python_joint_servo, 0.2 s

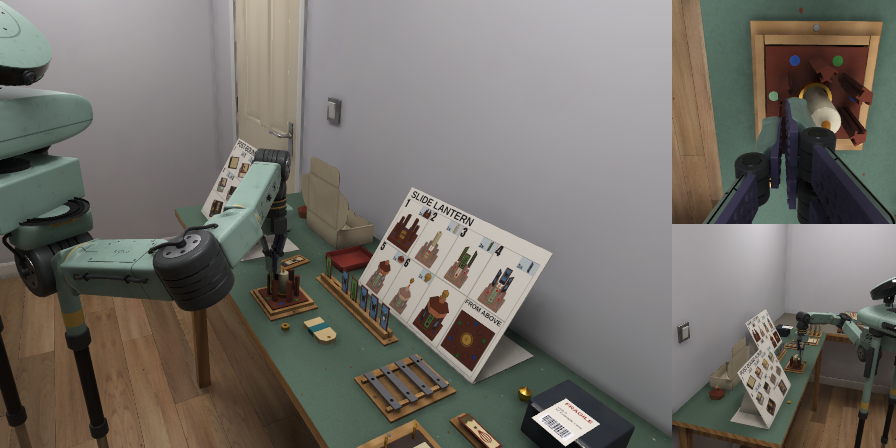R joints 25 103 -73 114 -72 100 -37, 575 239 930, 0 0 -100, 78 63 0, 1. Torso joints 598. Base. Camera 829 -654 1438, -11 91 -39, 99 15 6
arm.servo_j([0.430, 1.795, -1.283, 1.987, -1.248, 1.738, -0.638])
arm.gripper.move(0.001)
torso.move(0.598)
base.move(0.000, 0.000, 0.000)

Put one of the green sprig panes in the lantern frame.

arm.servo_j([0.432, 1.788, -1.293, 1.995, -1.258, 1.730, -0.636])
arm.gripper.move(0.000)
